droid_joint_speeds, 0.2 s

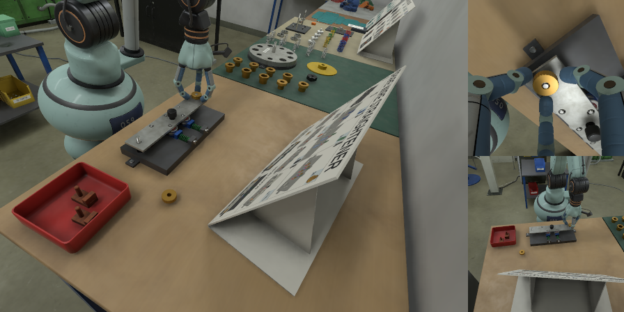R joints -7 -3 132 -2 40 75, 301 37 64, 0 0 -100, 39 -92 0, 37, tips 0 -26 147, 23 13 147, -23 13 146. Torso joints 224. Base. Camera 650 -495 423, -26 68 -68, 88 45 12

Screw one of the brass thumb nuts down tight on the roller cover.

[0.00, -0.01, 0.01, 0.00, -0.01, -2.07, 0.74, 0.000, 0.000, 0.000, 0.000, 0.000, 0.000, 0.000, 0.000, 0.000, 0.000, 0.000, 0.000, 0.00]
